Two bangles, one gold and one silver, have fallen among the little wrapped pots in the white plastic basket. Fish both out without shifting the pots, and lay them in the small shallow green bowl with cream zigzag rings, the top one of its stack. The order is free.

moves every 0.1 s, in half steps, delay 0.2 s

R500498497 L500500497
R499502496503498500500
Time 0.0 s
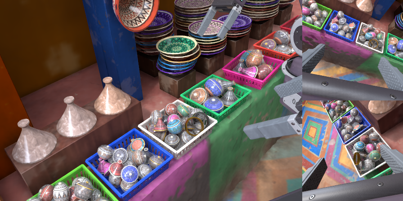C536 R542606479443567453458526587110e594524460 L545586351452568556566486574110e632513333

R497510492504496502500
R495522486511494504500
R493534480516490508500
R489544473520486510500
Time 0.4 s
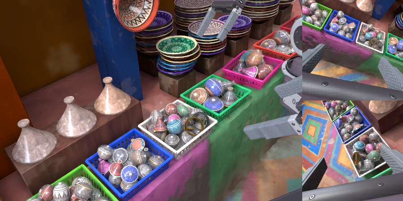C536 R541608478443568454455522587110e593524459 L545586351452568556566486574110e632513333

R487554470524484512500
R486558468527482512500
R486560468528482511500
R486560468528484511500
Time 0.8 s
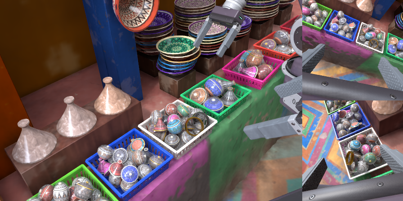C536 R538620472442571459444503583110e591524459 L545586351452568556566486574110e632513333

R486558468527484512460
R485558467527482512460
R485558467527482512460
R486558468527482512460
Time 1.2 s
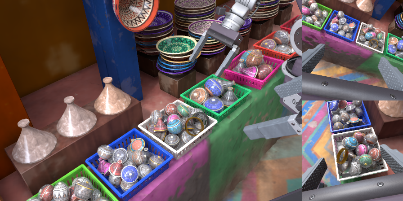C536 R535633465441573466435481574083e587527461 L545586351452568556566486574110e632513333

R486558468527482512460
R486558468528482511460
R486558468530482513489
R486558468528482514500
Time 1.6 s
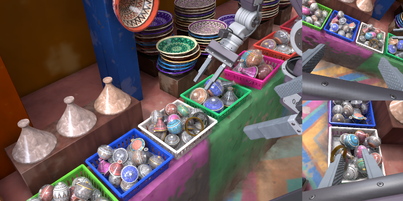C536 R532646458438574472428462559028e579533466 L545586351452568556566486574110e632513333

R484558469528482514500
R485554471527482512500
R488546474524484509500
R491534482518490507500
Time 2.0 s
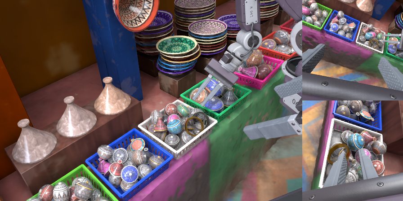C536 R528659451435573478426445540026e569546472 L545586351452568556566486574110e632513333

R496522488512494506500
R500512493508496504500
hold
hold
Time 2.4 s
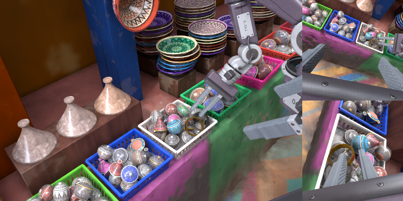C536 R527665449433572482427439529026e563554474 L545586351452568556566486574110e632513333

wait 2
R499498498
R499496498
R500496497
hold
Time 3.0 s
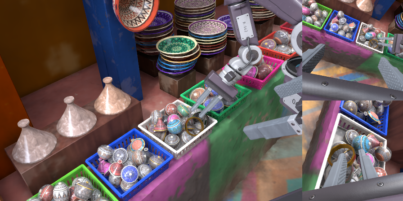C536 R527665448433572482426439529026e563554473 L545586351452568556566486574110e632513333

hold
R499500498
R496502498
R493506498502502499500
R489514496503504498500
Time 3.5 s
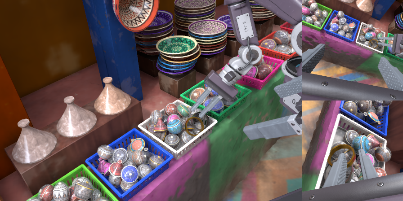C536 R527665448433572482427439529026e562554473 L545586351452568556566486574110e632513333

R484520495504504499500
R479522496504504499500
R478522494506504498500
R480522493506504498500
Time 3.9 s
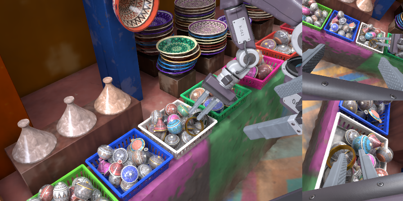C536 R524668448433573485427439530026e556558470 L545586351452568556566486574110e632513333

R481520495504504499500
R485514497504504499500
R490510497
hold
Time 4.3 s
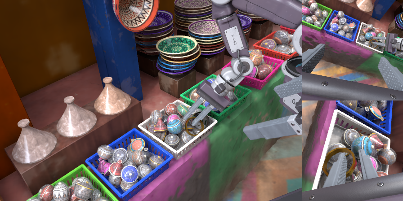C536 R519673446434574489427439530026e550562465 L545586351452568556566486574110e632513333

hold
hold
R502498499500500500474
hold
hold
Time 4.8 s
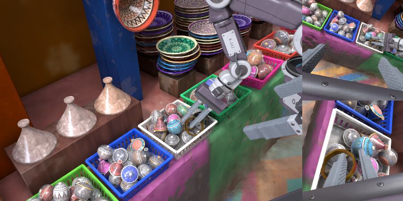C536 R518674446434574490427439529026e549563464 L545586351452568556566486574110e632513333

hold
hold
hold
R500494500
R500486500
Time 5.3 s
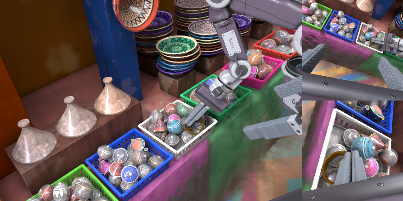C536 R518674446434574490427439529003e549563464 L545586351452568556566486574110e632513333

R497476500
R496464501
R494458502
R494456502
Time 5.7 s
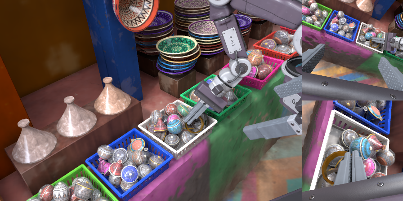C536 R518671447434574490427439529003e550557462 L545586351452568556566486574110e632513333

R496462501
R498474501
R498484501
hold
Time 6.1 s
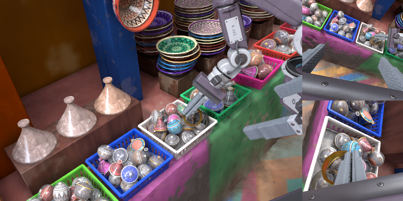C536 R517663447434575490427439529003e554549460 L545586351452568556566486574110e632513333

hold
hold
R499494506498504501500
R499490516496508501500
R500482530492514503500
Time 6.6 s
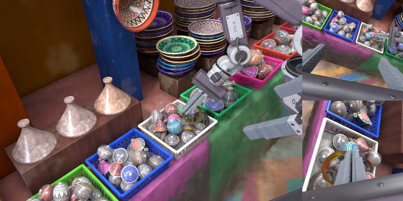C536 R517661447434574490427439530003e554548460 L545586351452568556566486574110e632513333

R502474542489520506500
R500466553486526508500
R500462560484530509500
R500462563484532509500
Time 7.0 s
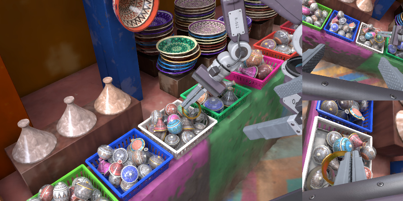C536 R516657455431572494433439543003e561544464 L545586351452568556566486573110e632513333

R500464563484532509500
R503464563484530509500
R503466563484530509500
R503466563484532509500
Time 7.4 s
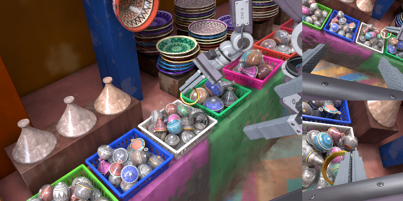C536 R516650468426567502449442564003e569540467 L545586351452568556566486573110e632513333

R503466563484532509500
R503466563484530509500
R504468562483530508500
R506470564483532508500
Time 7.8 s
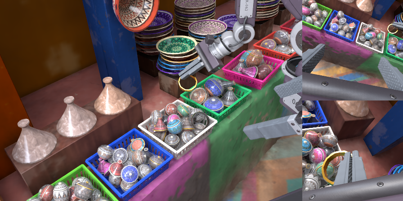C536 R517643483423562511470448580003e575537468 L545586351452568556566486573110e632513333

R506472564484532509500
R506472564484532509500
R506474564484532509500
R506476564486532508500
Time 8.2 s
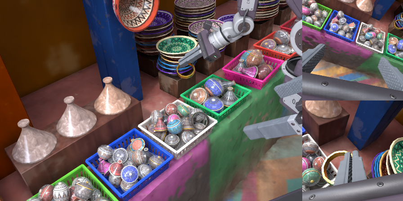C536 R518637496422559521493458591003e579534467 L545586351452568556566486574110e632513333

R506476564486532508500
R506478564484532509500
R507482562483530508500
R507486562483530508500
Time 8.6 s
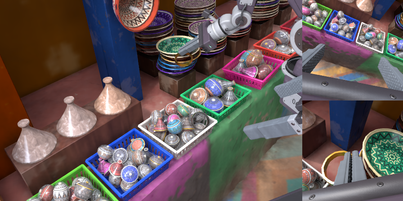C536 R519632510425558532517470594003e581533467 L545586351452568556566486574110e632513333

R508486564484532509500
R508490564484532509500
R507494562484532509500
R507498562485532507500
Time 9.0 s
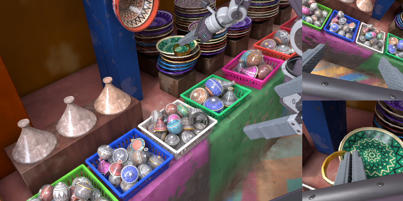C536 R521629525430558541540484590003e582534469 L545586351452568556566486574110e632513333

R508504560485532507500
R506512554486528508500
R506522544489522506500
R505532529492516503500
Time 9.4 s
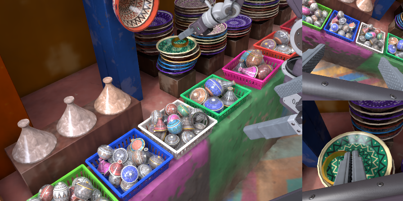C536 R522630538437559550560497580003e580538472 L545586351452568556566486574110e632513333

R503538518497510502500
R500536507
R500528500500502500500
R500518497
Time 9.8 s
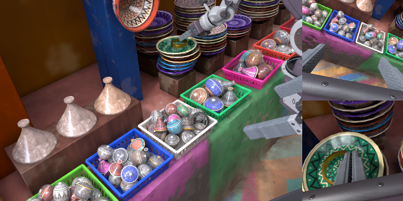C536 R523638544440560553568503573003e578544476 L545586351452568556566486574110e632513333

hold
R500502497
hold
hold
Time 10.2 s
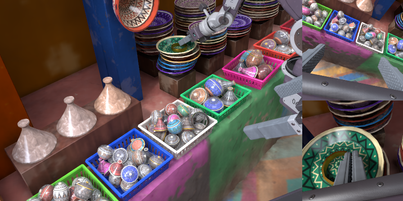C536 R523641544441560553568503573003e578546477 L545586351452568556566486574110e632513333

R500502497499500498523
hold
hold
hold
R500498497
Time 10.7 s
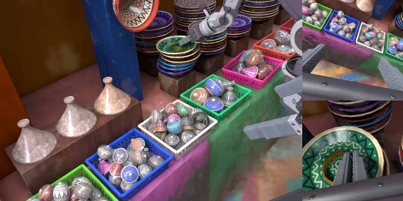C536 R523641544441561553569503573026e577546477 L545586351452568556566486574110e632513333

hold
R500496500
R500490500
R502480496501498502500
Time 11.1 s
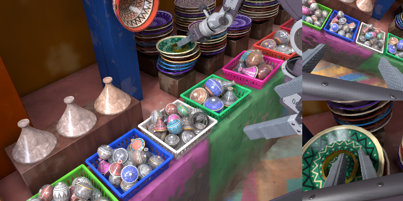C536 R523641544441561553568503573026e577546477 L545586351452568556566486574110e632513333

R503466490503496500500
R503458480504492499500
R503456468508486497500
R504462456511478494500
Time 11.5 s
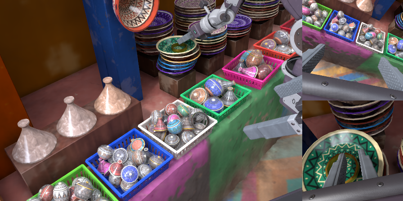C536 R523635542439560552566501575026e579541474 L545586351452568556566486574110e632513333

R506474445512472493500
R507488437515470493500
R506498432515468493500
R506504432515468493500
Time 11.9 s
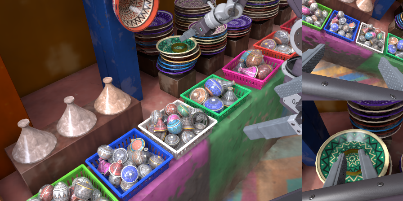C536 R525630531433558546551491585026e583535470 L545586351452568556566486574110e632513333

R509508433515468493500
R509512433517466492500
R506514432517466492500
R506516435515468493500
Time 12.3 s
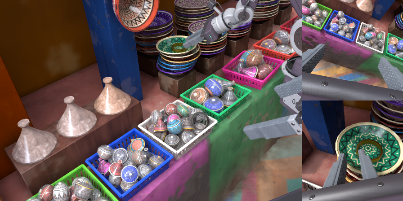C536 R526631517426557537529478593026e585534469 L545586351452568556566486574110e632513333

R506518435515468493500
R507522437515468493500
R507524437515468493500
R507526437517468492500
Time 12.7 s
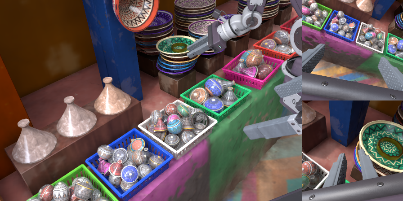C536 R528636504422557526505465594026e586535471 L545586351452568556566486574110e632513333

R508526438517468492500
R508530438514468492500
R508530441514468492500
R506532442515468493500
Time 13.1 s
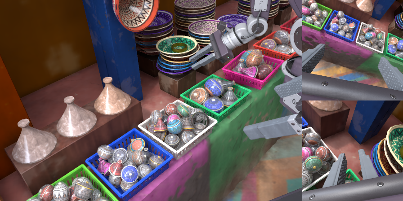C536 R529642491421559514482455587026e586538474 L545586351452568556566486574110e632513333

R506532442515468493500
R506534442517468492500
R506536442516468491500
R508536444516468491500
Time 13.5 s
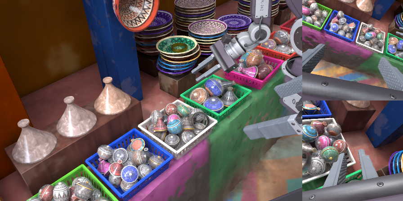C536 R531649478422562503460446574026e584543477 L545586351452568556566486574110e632513333

R508536444517468492500
R508538444515468493500
R506540445515468493500
R507536450514470492500
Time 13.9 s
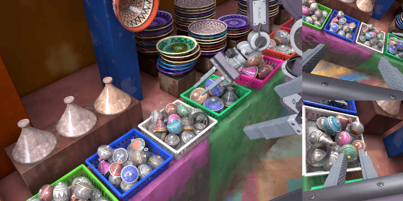C536 R532657467426567492441441555026e579548480 L545586351452568556566486574110e632513333

R506532455512474493500
R506526465511480494500
R505518476508486497500
R503508488
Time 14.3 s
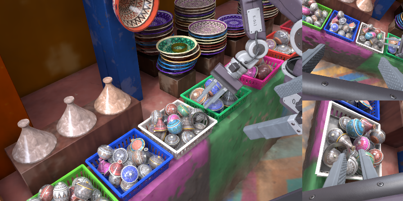C536 R533665457432572485429440537026e573554480 L545586351452568556566486574110e632513333

R501502494502498499500
hold
hold
hold
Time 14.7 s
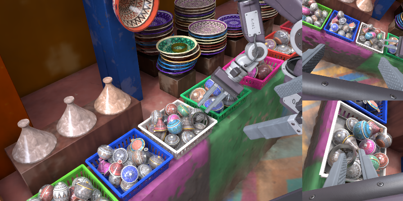C536 R534666456433572484427440533026e572555480 L545586351452568556566486574110e632513333

R497502500
R493506498
R486512495502500499500
R482518493
R480522493503500500500
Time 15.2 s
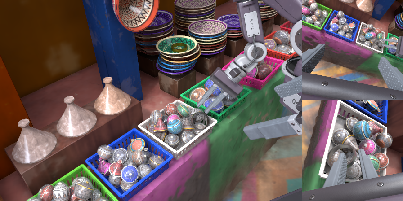C536 R533667456433573484427440533026e570556479 L545586351452568556566486574110e632513333

R478522494
R480522493503500500500
R481520495
R486514495
